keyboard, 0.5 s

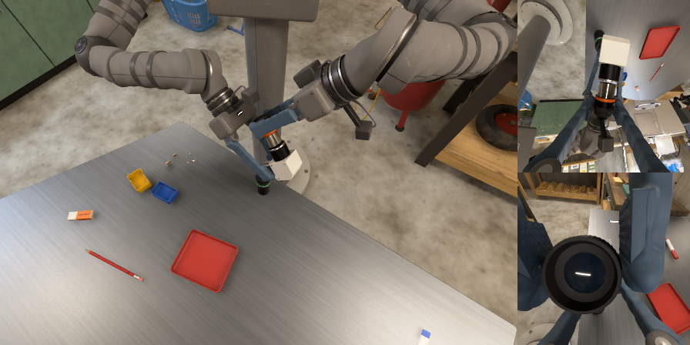R 14 514 305, 56 63 -54, -52 -23 -82, 24. L 2 401 343, -64 74 20, -52 -22 -82, 36. Camera 662, -2 87 50, 100 3 0

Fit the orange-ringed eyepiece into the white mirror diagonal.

R> x24 L> d4 f2 s3 i2 e4 l3 x10
